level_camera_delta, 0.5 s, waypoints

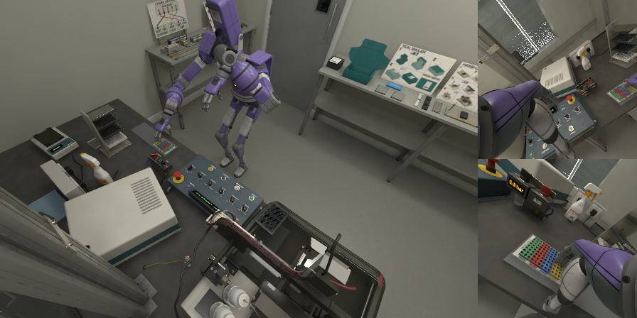R -437 1063 1062, -1 100 -1, -63 -2 -77, 78, tips 15 0 124, 24 93 126, 6 93 124, -10 40 66. L -97 676 935, 0 100 0, 64 0 76, 96, tips 15 12 123, 21 -106 124, 4 -106 125, -13 -107 122. Base. Camera 1855, 4 77 64, 100 -5 0

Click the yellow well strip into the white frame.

R500516501501500499501t500500500i500500500m500500502r500500500 L499500500
